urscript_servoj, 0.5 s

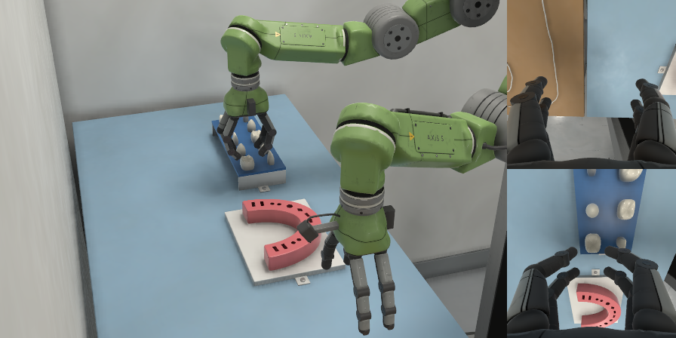R joints -2 -11 69 41 138 122 -47, 517 -180 920, 0 0 -100, -99 -14 0, 39, tips 18 -28 147, 18 27 147, -18 27 147, -18 -28 147. L joints 30 -20 74 57 58 -145 126, 426 397 988, 0 0 -100, 14 -99 0, 126, tips 18 74 147, 18 -74 147, -18 -74 147, -18 74 147. Torso joints 802. Base. Camera 666 1193 1677, -10 -86 -51, -99 13 -2
servoj([-0.0413, -0.1973, 1.2056, 0.7076, 2.4081, 2.1238, -0.8281]) # right
rq_move(175) # right
set_thumb([0.018, -0.028, 0.147]) # right
set_index([0.018, 0.027, 0.147]) # right
set_middle([-0.018, 0.027, 0.147]) # right
set_ring([-0.018, -0.028, 0.147]) # right
servoj([0.5241, -0.3493, 1.3000, 0.9967, 1.0121, -2.5386, 2.1999]) # left
rq_move(0) # left
set_thumb([0.018, 0.074, 0.147]) # left
set_index([0.018, -0.074, 0.147]) # left
set_middle([-0.018, -0.074, 0.147]) # left
set_ring([-0.018, 0.074, 0.147]) # left
set_torso([0.802])
set_base([0.000, 0.000, 0.0000])

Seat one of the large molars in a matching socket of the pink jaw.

servoj([-0.0378, -0.1870, 1.1251, 0.6891, 2.4911, 1.9886, -0.7557]) # right
set_index([0.018, 0.028, 0.147]) # right
set_middle([-0.018, 0.028, 0.147]) # right
servoj([0.5243, -0.3486, 1.2968, 0.9980, 1.0101, -2.5360, 2.1976]) # left
set_base([0.000, 0.000, 0.0001])
